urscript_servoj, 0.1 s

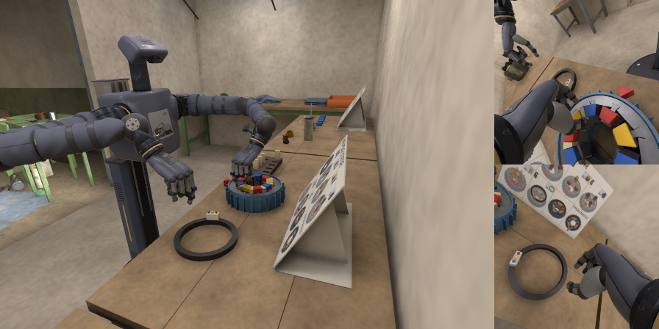R joints 119 88 -112 129 70 -68 45, 450 -350 167, 0 0 -100, 100 0 0, 18, tips 15 23 124, 15 70 126, 7 44 74, -10 41 66, -21 39 59. L joints 89 15 -94 74 127 -68 -69, 501 -55 101, -2 -3 -100, 49 87 -4, 19, tips 15 -23 124, 15 -71 125, 6 -43 73, -10 -40 64, -22 -39 57. Torso joints 625. Base. Camera 861 -870 505, -36 86 -36, 93 37 -4
servoj([2.0766, 1.5346, -1.9490, 2.2575, 1.2174, -1.1806, 0.7918]) # right
rq_move(206) # right
set_thumb([0.015, 0.023, 0.124]) # right
set_index([0.015, 0.070, 0.126]) # right
set_middle([0.007, 0.044, 0.074]) # right
set_ring([-0.010, 0.041, 0.066]) # right
set_little([-0.021, 0.039, 0.059]) # right
servoj([1.5511, 0.2595, -1.6445, 1.2940, 2.2095, -1.1875, -1.2066]) # left
rq_move(204) # left
set_thumb([0.015, -0.023, 0.124]) # left
set_index([0.015, -0.071, 0.125]) # left
set_middle([0.006, -0.043, 0.073]) # left
set_ring([-0.010, -0.040, 0.064]) # left
set_little([-0.022, -0.039, 0.057]) # left
set_torso([0.625])
set_base([0.000, 0.000, 0.0000])

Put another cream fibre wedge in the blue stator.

servoj([2.0810, 1.5310, -1.9435, 2.2594, 1.2228, -1.1892, 0.7940]) # right
rq_move(207) # right
set_thumb([0.015, 0.024, 0.125]) # right
set_index([0.015, 0.069, 0.126]) # right
set_middle([0.006, 0.044, 0.074]) # right
set_ring([-0.010, 0.041, 0.065]) # right
set_little([-0.022, 0.039, 0.059]) # right
servoj([1.6430, 0.4006, -1.6809, 1.4455, 2.2372, -1.1066, -1.0662]) # left
rq_move(212) # left
set_thumb([0.015, -0.024, 0.124]) # left
set_index([0.015, -0.070, 0.125]) # left
set_middle([0.007, -0.044, 0.074]) # left
set_ring([-0.010, -0.040, 0.066]) # left
set_little([-0.021, -0.039, 0.060]) # left
set_torso([0.622])
set_base([0.000, 0.000, -0.0001])
